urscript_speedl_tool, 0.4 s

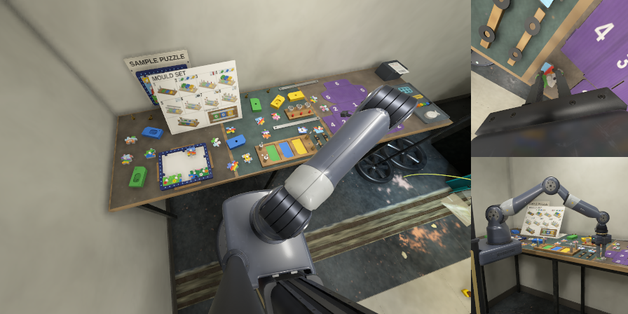R 589 704 483, 0 100 -1, 31 1 95, 26. Base. Camera 733, 0 89 47, 100 0 0

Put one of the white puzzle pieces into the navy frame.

speedl(in_tool([0.000, 0.001, 0.006, -0.01, 0.00, 0.00]), a=5)
rq_move(194)
set_base([0.000, 0.000, 0.000])
